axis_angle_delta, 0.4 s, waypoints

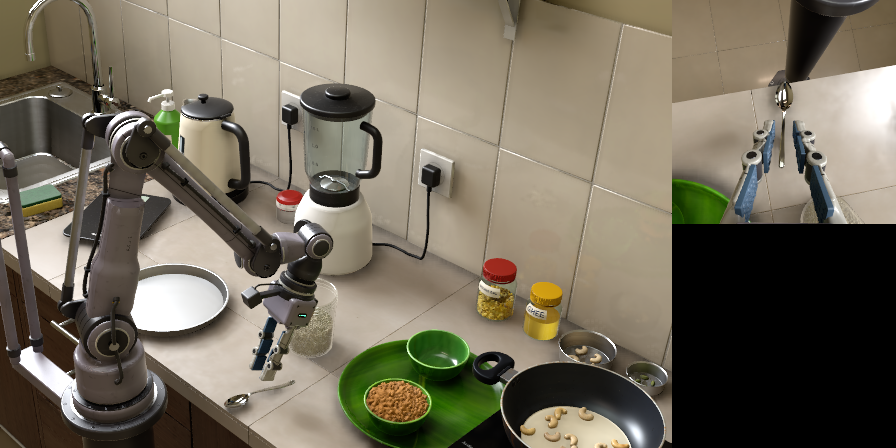R 226 -114 63, -40 9 -91, 19 98 1, 22. Camera -657 -1071 1110, 64 58 -51, 69 -73 3

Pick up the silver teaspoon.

position: 0.3 -0.1 -4.1; rotation: -0.51 0.13 -0.85 1.4
